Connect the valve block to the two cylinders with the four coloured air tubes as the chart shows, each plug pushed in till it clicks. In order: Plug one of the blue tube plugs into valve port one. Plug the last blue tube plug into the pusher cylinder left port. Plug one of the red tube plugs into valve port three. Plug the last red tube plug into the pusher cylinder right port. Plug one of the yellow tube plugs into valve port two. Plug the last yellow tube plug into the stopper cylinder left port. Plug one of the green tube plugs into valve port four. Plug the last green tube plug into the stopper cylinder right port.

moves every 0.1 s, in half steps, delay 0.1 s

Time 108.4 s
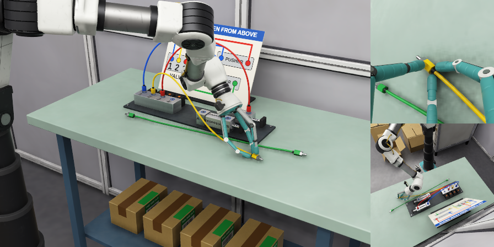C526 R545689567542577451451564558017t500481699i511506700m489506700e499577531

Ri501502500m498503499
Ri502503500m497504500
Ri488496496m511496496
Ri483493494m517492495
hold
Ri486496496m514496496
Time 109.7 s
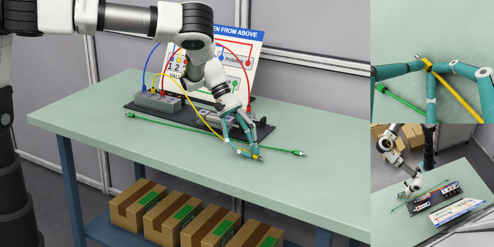C526 R545689567542577451450564558011t500480699i507502698m492502698e499577531

R493460504
R488444510
R485440513
R487456511
R491474505
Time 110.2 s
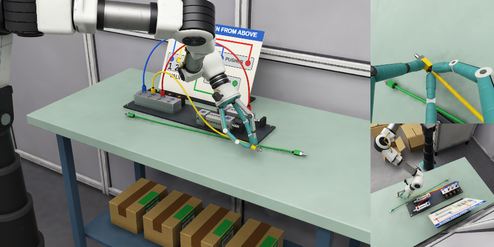C526 R543680569542577451450564558011t500480699i507502698m492502698e500573528

hold
R497496499
hold
R496496501
R495486504507502502500
R494474506515504508500
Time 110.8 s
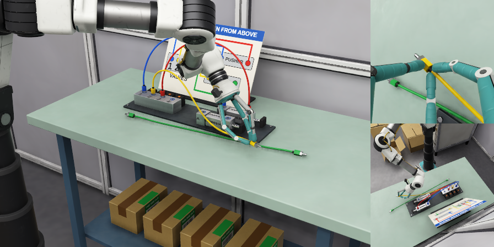C526 R543678570541577451450564559011t500480699i507502698m492502698e500572528

R487456512527506513500
R481442521534508516500
R475438529539508519500
R471440534540510521500
R468448537540510521500e498474440
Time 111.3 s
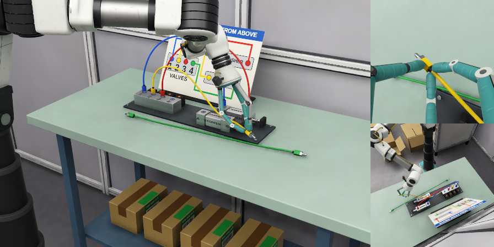C526 R539669576528591471448540575011t500480699i507502698m492502698e501567513

R465454542540510521500
R462460545540510521500
R461466548540510521500
R461470548540510521500
R461476550540510521500
